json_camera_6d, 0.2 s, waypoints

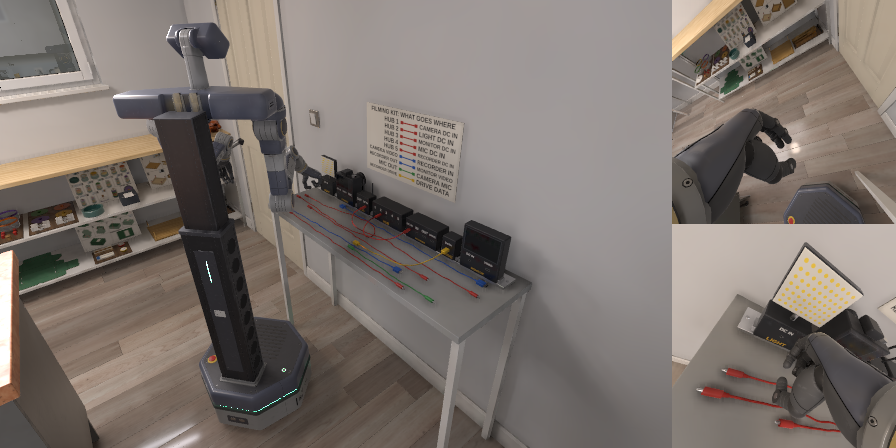R -112 -172 1870, 1 84 54, 90 -24 35, 6, tips 18 32 107, 18 62 108, 7 43 74, -10 40 66, -21 39 59. L -532 -217 1901, 25 88 40, 73 10 -68, 23, tips 15 -28 124, 23 -66 125, 6 -66 125, -10 -40 66, -21 -39 60. Base. Camera 835, -5 -87 -49
{"right": {"position": [-0.112, -0.172, 1.870], "rotation": [-0.428, -0.485, 0.763, 0.904, -0.242, 0.354], "gripper": 0.006, "thumb": [0.018, 0.032, 0.107], "index": [0.018, 0.062, 0.108], "middle": [0.007, 0.043, 0.074], "ring": [-0.010, 0.040, 0.066], "little": [-0.021, 0.039, 0.059]}, "left": {"position": [-0.532, -0.217, 1.901], "rotation": [0.634, -0.467, 0.616, 0.730, 0.100, -0.676], "gripper": 0.023, "thumb": [0.015, -0.028, 0.124], "index": [0.023, -0.066, 0.125], "middle": [0.006, -0.066, 0.125], "ring": [-0.010, -0.040, 0.066], "little": [-0.021, -0.039, 0.060]}, "base": [0.000, 0.000, 0.000]}

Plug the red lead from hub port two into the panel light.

{"right": {"position": [-0.132, -0.167, 1.905], "rotation": [-0.592, -0.433, 0.680, 0.806, -0.324, 0.495], "gripper": 0.006, "thumb": [0.017, 0.032, 0.106], "index": [0.018, 0.062, 0.108], "middle": [0.007, 0.044, 0.073], "ring": [-0.010, 0.041, 0.065], "little": [-0.021, 0.039, 0.059]}, "left": {"position": [-0.532, -0.217, 1.901], "rotation": [0.634, -0.467, 0.616, 0.730, 0.099, -0.676], "gripper": 0.023, "thumb": [0.015, -0.028, 0.124], "index": [0.023, -0.066, 0.125], "middle": [0.006, -0.066, 0.125], "ring": [-0.010, -0.040, 0.066], "little": [-0.021, -0.039, 0.060]}, "base": [0.000, 0.000, 0.000]}
